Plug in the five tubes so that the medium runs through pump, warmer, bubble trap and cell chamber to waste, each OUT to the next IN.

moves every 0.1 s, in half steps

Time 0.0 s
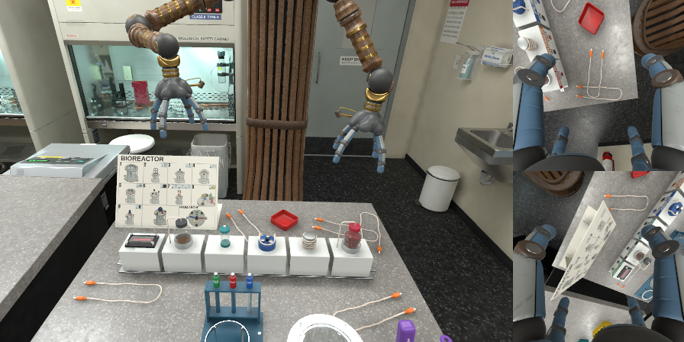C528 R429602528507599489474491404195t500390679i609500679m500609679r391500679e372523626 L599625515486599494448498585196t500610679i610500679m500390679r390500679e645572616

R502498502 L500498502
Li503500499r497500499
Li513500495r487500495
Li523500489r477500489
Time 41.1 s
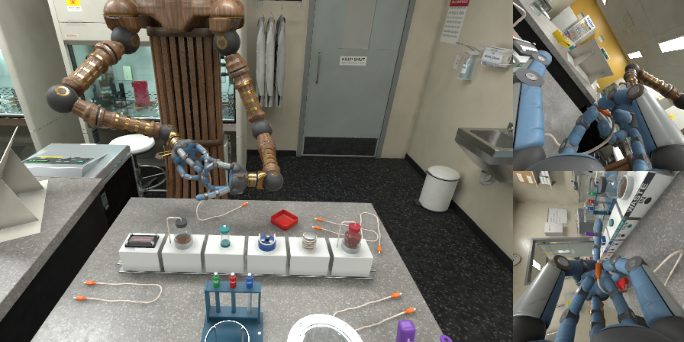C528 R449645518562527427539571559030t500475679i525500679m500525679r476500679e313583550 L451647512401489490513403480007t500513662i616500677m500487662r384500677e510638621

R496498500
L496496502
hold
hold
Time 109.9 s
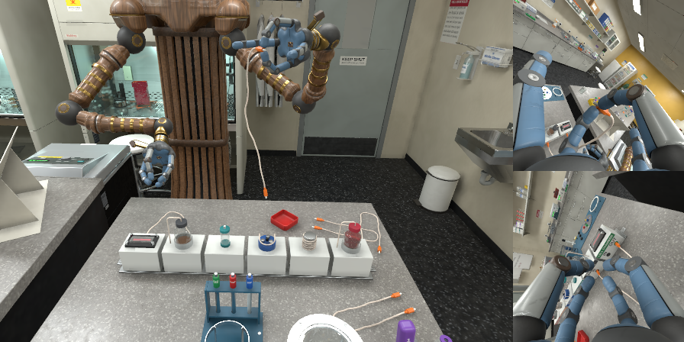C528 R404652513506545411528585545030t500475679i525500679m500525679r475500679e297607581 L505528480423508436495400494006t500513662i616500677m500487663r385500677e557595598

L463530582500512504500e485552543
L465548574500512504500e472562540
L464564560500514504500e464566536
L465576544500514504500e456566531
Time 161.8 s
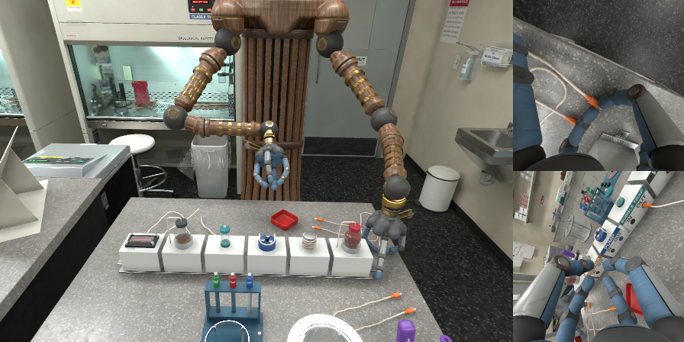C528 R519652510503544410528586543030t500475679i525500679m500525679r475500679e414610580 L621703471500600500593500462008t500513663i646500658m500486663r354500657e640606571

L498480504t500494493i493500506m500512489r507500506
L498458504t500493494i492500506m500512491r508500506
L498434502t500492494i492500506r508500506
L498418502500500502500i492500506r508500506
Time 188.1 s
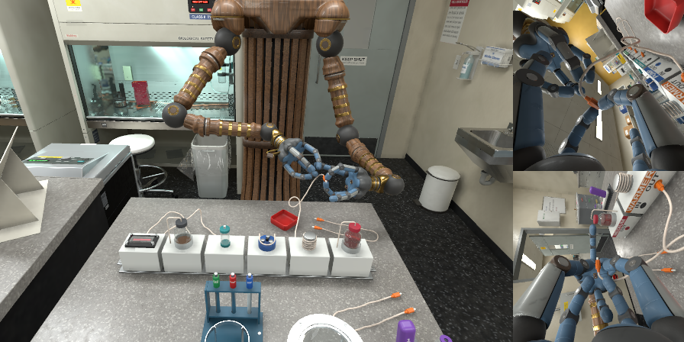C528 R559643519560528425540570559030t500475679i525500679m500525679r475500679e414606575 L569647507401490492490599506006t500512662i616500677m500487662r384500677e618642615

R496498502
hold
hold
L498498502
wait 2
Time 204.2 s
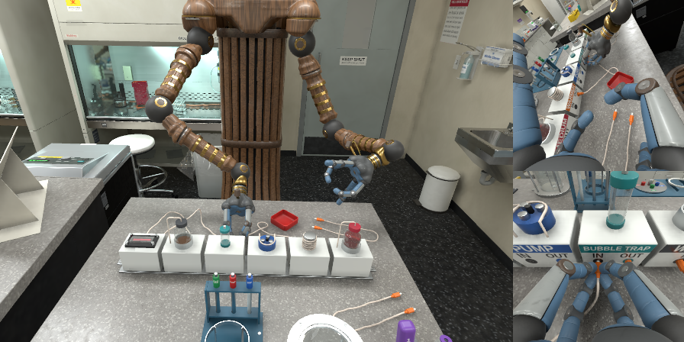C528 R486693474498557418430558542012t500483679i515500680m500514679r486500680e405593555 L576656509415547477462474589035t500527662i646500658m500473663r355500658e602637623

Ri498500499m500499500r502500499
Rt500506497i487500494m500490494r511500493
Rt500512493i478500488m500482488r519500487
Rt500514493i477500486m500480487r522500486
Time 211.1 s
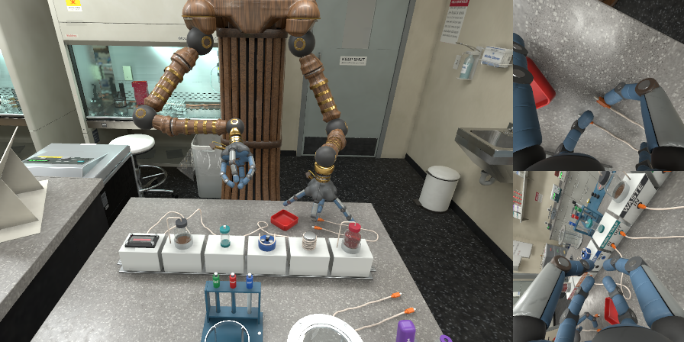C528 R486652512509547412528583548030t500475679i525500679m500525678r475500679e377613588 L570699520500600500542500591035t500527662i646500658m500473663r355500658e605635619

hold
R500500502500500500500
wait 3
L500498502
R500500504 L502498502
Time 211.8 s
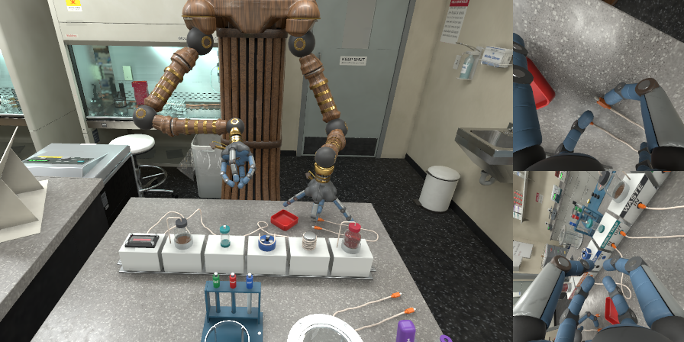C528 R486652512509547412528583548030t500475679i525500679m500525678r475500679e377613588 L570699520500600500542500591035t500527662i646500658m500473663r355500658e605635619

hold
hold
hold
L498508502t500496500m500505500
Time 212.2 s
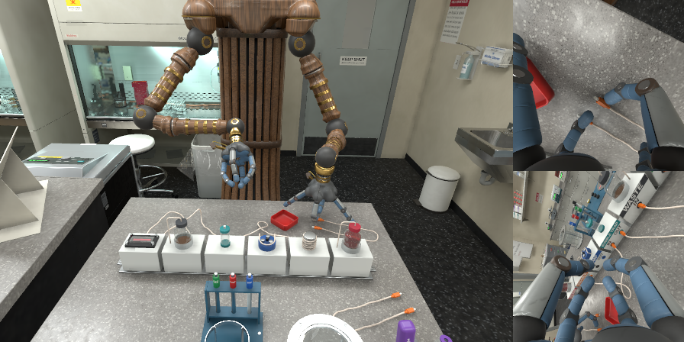C528 R486652512509547412528583548030t500475679i525500679m500525678r475500679e377613588 L570699520500600500542500591035t500527662i646500658m500473663r355500658e605635619

L498516502e500498496
L498518502500498500500t500496501e500498496
L498516502t500496501m500505500
L498512502t500496500m500505500
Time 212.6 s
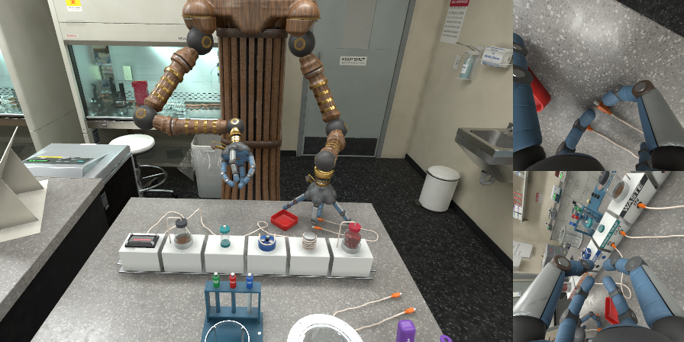C528 R486652512509547412528583548030t500475679i525500679m500525678r475500679e377613588 L570703520500600500541500591024t500522663i646500658m500479663r355500658e604635619

R500498502 L498506504t500495500m500505500
Lt500495500m500505500
Lt500495500m500505500
Lt500495500m500505500
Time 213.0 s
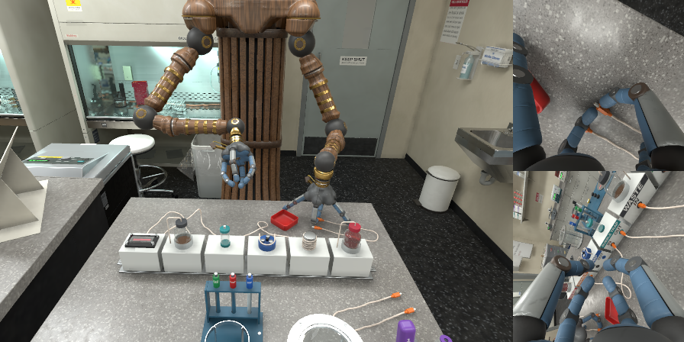C528 R487652512509547412528583548030t500475679i525500679m500525678r475500679e377613588 L570704520500600500541500591013t500516663i646500658m500484663r355500658e604635619

Lt500495500m500505500
Lt500499500m500501500
Lt500498497i498500502m500506495r502500501
L500496502t500495495i494500505m500511491r507500506
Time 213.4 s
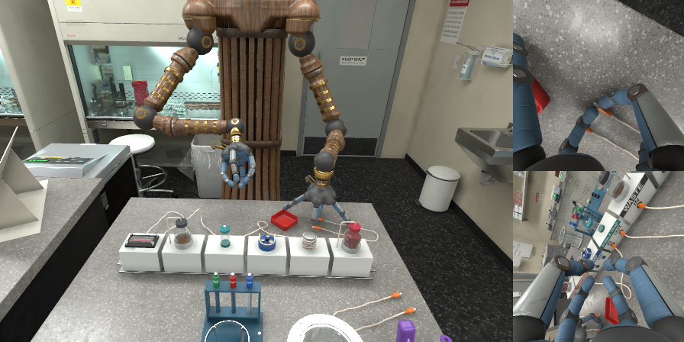C528 R486652512509547412528583548030t500475679i525500679m500525678r475500679e377613588 L570704520500600500541500591009t500514663i646500658m500486664r355500658e604635619

L500478502t500492493i493500506m500514489r508500506
L500456502i492500506r508500506
L498432502498496500500t500492494i492500506r508500506
L500414502496490502500i492500506r508500505
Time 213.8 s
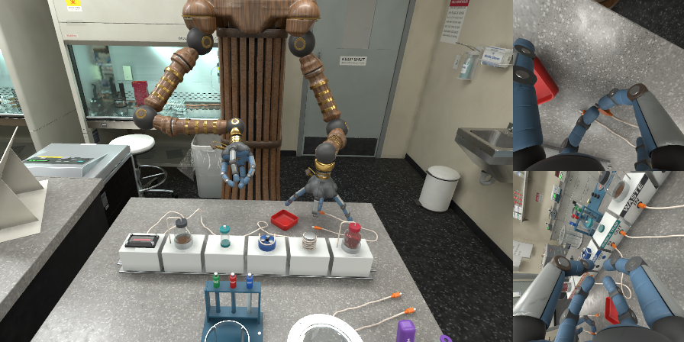C528 R487652512509547412528583548030t500475679i525500679m500525678r475500679e377613588 L570695520499600499540501592006t500513662i637500665m500488662r364500666e605635619

L500410502495480508500i492500505r508500505
L500414502491472513500i492500505r508500505e495506510
L500422504491468513500i492500505r508500505e491508515
L502428504491468515500i492500505r508500505
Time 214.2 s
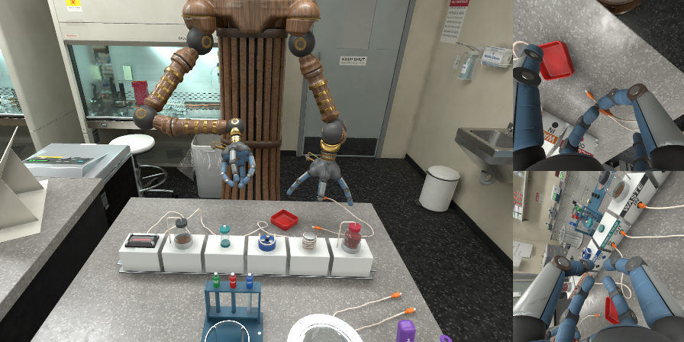C528 R487652512509547412528583548030t500475679i525500679m500525678r475500679e377613588 L570674520492599491518511598006t500513662i626500672m500488662r375500673e604636622

L502434502491468517500i492500504r509500504
L502438502493468516500r507500504e485510509
L502442502493468516500e508498507
L504444502493468516500i496500502m501512491r503500501e531488508
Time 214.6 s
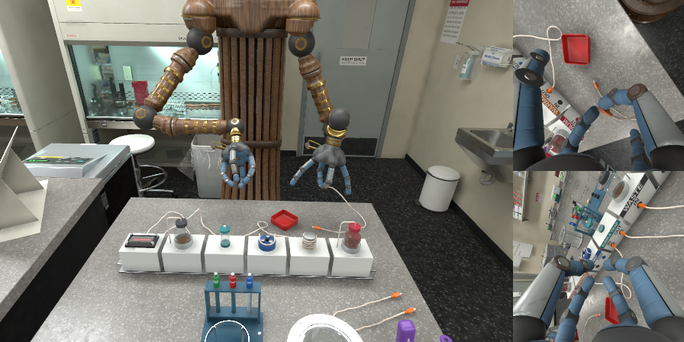C528 R486652512509547412528583548030t500475679i525500679m500525678r475500679e377613588 L570661520483597481491517598006t500513662i619500676m500488662r383500677e601638625

L506446502493470518500e541482509
L506448502495470520500e539482510
L506450502495470520500e515494509
L504452502495470522500e491508509
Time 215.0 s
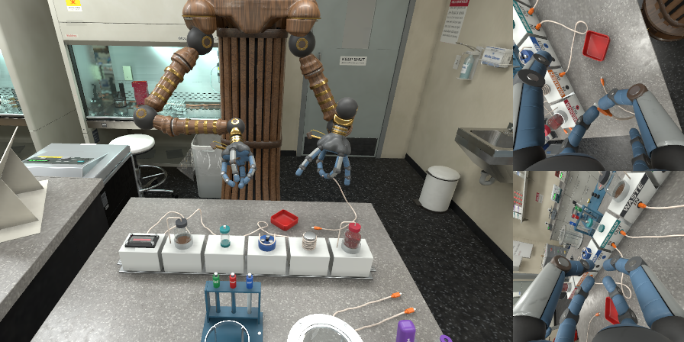C528 R487652512509547412528583548030t500475679i525500679m500525678r475500679e377613588 L572649520474592472466518592006t500513662i616500677m500488662r385500677e608635628

L502452502497472522500e480512505
L504452502497472522500e478510503
L506454500497472522500e480508503
L506454500498472524500e484508501
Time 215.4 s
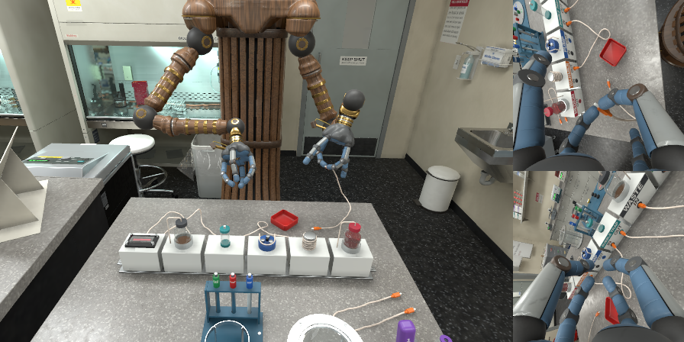C528 R486652512509547412528583548030t500475679i525500679m500525678r475500679e377613588 L573639519465586464444512582006t500513662i616500677m500488662r385500677e603638629

L506456502499472524500
L506456502499474524500
L506456500499474524500
L506456500502474526500
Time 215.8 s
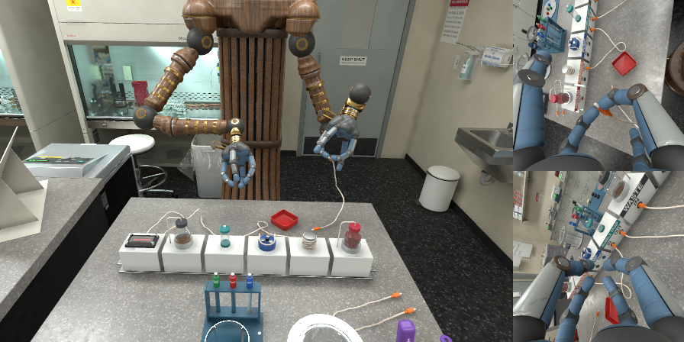C528 R487652512509547412528583548030t500475679i525500679m500525678r475500679e377613588 L574630519459580456428501570006t500513662i616500677m500488662r385500677e599640630

L506456500502476528500
L508456500502476528500
L510458499502476528500
L508458500504478528500
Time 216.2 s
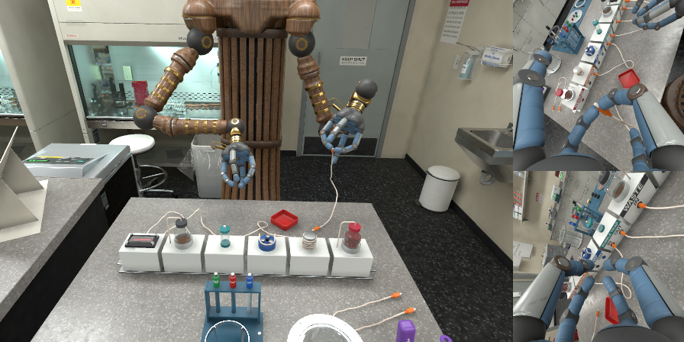C528 R487652512509547412528583548030t500475679i525500679m500525678r475500679e377613588 L576619518451570449417481553006t500513662i616500677m500488662r385500677e598640629

L508456500504478528500e508496500
L508456500504480528500
L510456499504480530500m499512492
L510456497504480532500
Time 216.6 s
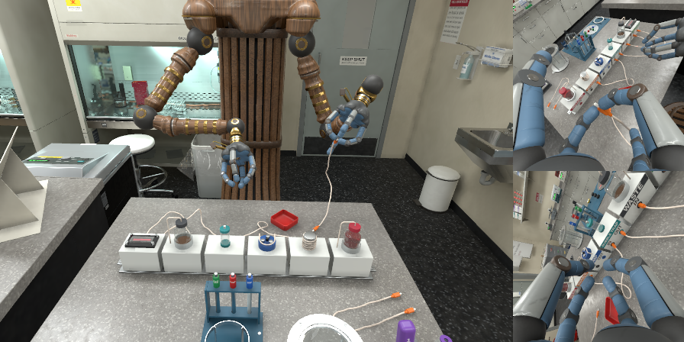C528 R487652512509547412528583548030t500475679i525500679m500525678r475500679e377613588 L578609517445560442417460538006t500513662i616500677m500488662r385500677e599640629

L510456497504482532500
L510456497506482532500
L510456499506484532500
L512454499506484532500
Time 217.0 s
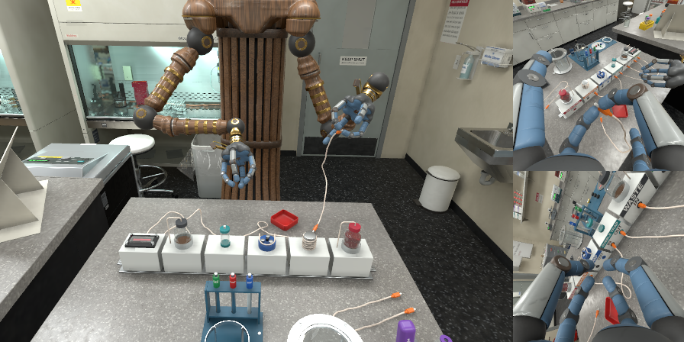C528 R487652512509547412528583548030t500475679i525500679m500525678r475500679e377613588 L581599515439549437425439525006t500513662i616500677m499488662r385500677e600639629

L512454497506484532500e514494499
L512454495506486532500e514492499
L514452497508488534500
L514450497508488534500
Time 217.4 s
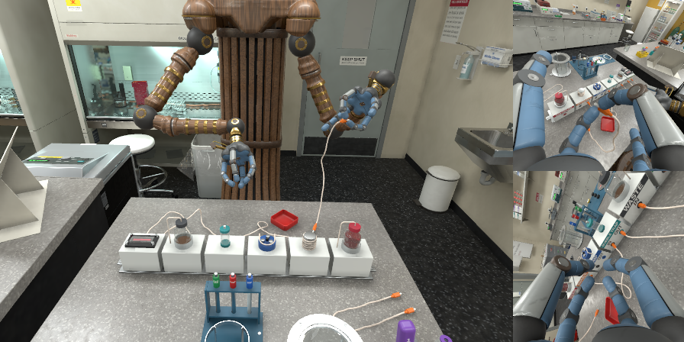C528 R487652512509547412528583548030t500475679i525500679m500525678r475500679e377613588 L584589514435537433441420513006t500513662i616500677m499488662r385500677e603638628

L514450495506488534500
L514448495508490534500
L518444495508490534500
L518442495508492536500
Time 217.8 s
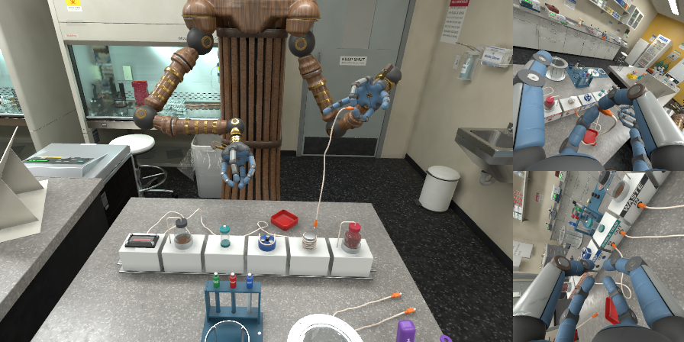C528 R487652512509547412528583548030t500475679i525500679m500525678r475500679e377613588 L588576512433525430463407503006t500513662i616500677m499488662r385500677e606636627

L518440495508494536500
L520438493508494532500e527484490
L518442493506494528500e530482492
L516446495505496524500
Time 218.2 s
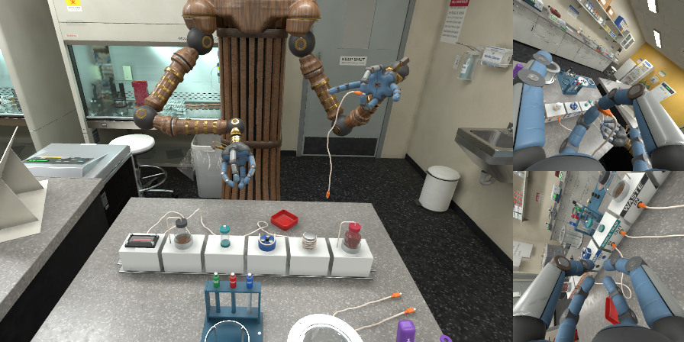C528 R487652512509547412528583548030t500475679i525500679m500525678r475500679e377613588 L592563510431513429486401495006t500513662i616500677m499488662r385500677e612632624

L512456497503498518500
L508466500501498514500
L502480500
hold
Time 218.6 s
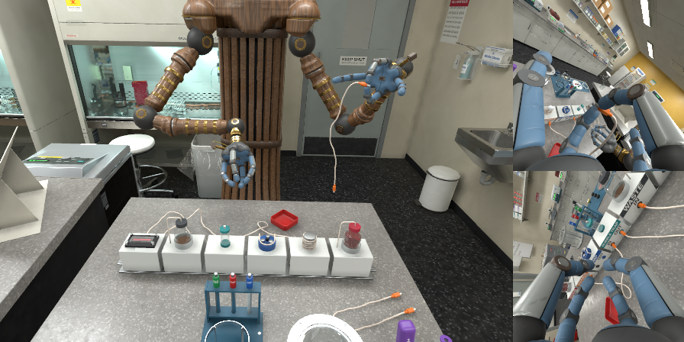C528 R487652512509547412528583548030t500475679i525500679m500525678r475500679e377613588 L594557509431509428494400494006t500513662i616500677m499488662r385500677e616630623

hold
hold
L498498504
hold
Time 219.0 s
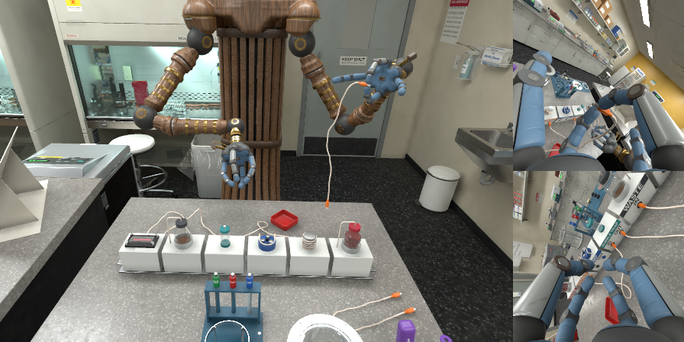C528 R487652512509547412528583548030t500475679i525500679m500525678r475500679e377613588 L594557509431508428494400494006t500513662i616500677m499488662r385500677e615630623

L496498504
hold
hold
hold
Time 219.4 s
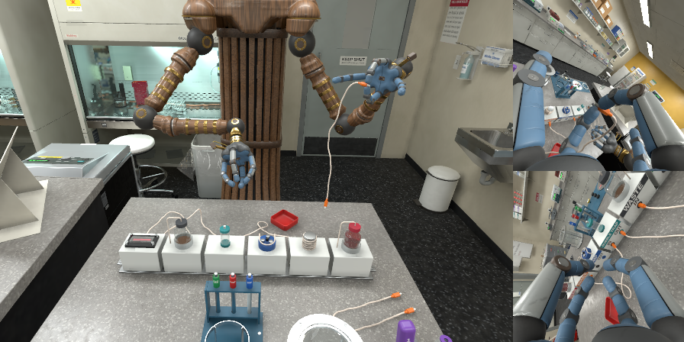C528 R487652512509547412528583548030t500475679i525500679m500525678r475500679e377613588 L594557509431508428494400494006t500513662i616500677m499488662r385500677e615630623

L512510497500502500500
L529524490500504502500
L545536481500506504500
L555550475500508504500
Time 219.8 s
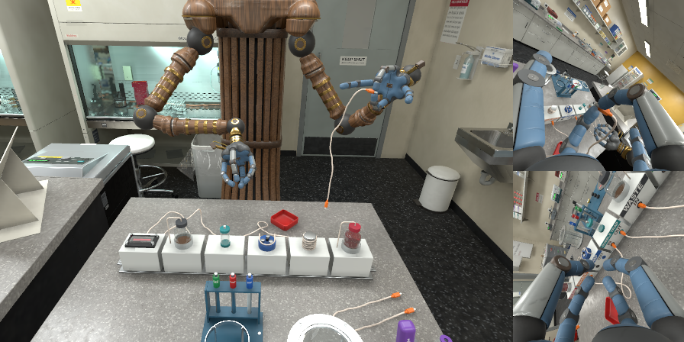C528 R487652512509547412528583548030t500475679i525500679m500525678r475500679e377613588 L602564506428507431496400494006t500513662i616500677m499488662r385500677e615630622

L552564473500512504500
L541572475500512504500
L513578481502512504500e496502494
L485582489502514504500e484510497
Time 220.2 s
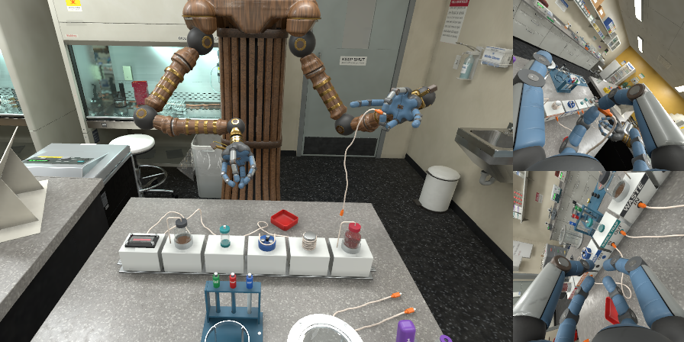C528 R487652512509547412528583548030t500475679i525500679m500525678r475500679e377613588 L608581501421505438499400494006t500513662i616500677m499488662r385500677e616629621

L460578497500516504500e470518498
L440570504500516506500e464520498
L430564508502516506500
L427560511502518504500
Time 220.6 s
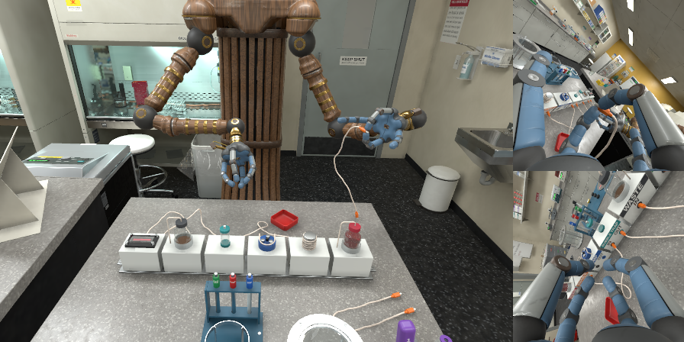C528 R487652512509547412528583548030t500475679i525500679m500525678r475500679e377613588 L595597502414501449503400494006t500513662i616500677m499488662r385500677e607634621

L427560511502520504500
L427560511502520506500
L428558508500518506500
R500498502 L428558508500518504500
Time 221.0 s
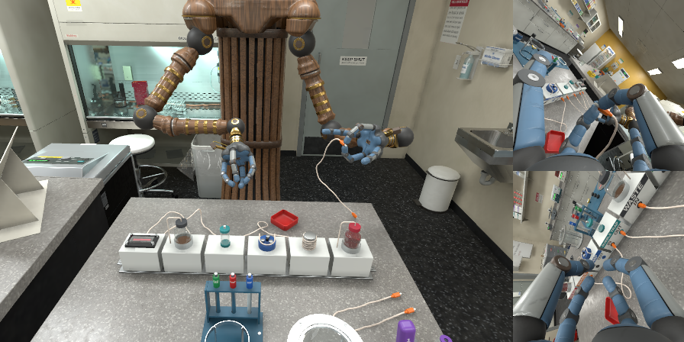C528 R487652512509547412528583548030t500475679i525500679m500525678r475500679e377613588 L581609504408497460506400493006t500513662i616500677m499488662r385500677e599638621

R514494507500496496500 L427560511502520504500
R533490510497492490500e508508501 L427560511502520504500m501512491
R549486513497486484500e506508504 L428560508502518504500
R561484516497480480500 L427560511502516504500
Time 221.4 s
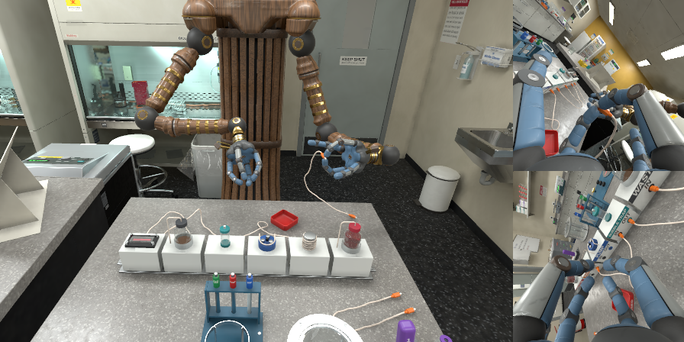C528 R496650514519545413532581549030t500475679i525500679m500525678r475500679e379615588 L563624506403494475509401490006t500513662i616500677m500488662r385500677e592641619

R563482518495478476500 L427558511500516504500e484504493
R561482518494476474500 L429558510500514504500e487502491
R559484516496474474500 L428558508502514502500
R559484514498474474500 L428556508502512502500
